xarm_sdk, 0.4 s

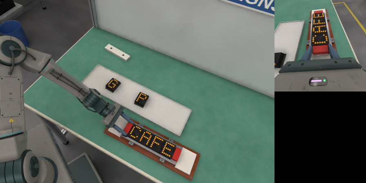R 480 -11 47, 38 -74 -56, -89 -45 0, 55. Base. Camera 293 -304 900, 34 43 -84, 82 -57 4
arm.set_servo_cartesian([480.0, -10.8, 47.4, -179.7, -55.8, -63.3])
arm.set_gripper_position(423)
base.move(0.0, 0.0, 0.0)

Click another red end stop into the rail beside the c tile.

arm.set_servo_cartesian([480.1, -10.8, 40.8, -179.7, -55.8, -63.2])
arm.set_gripper_position(338)
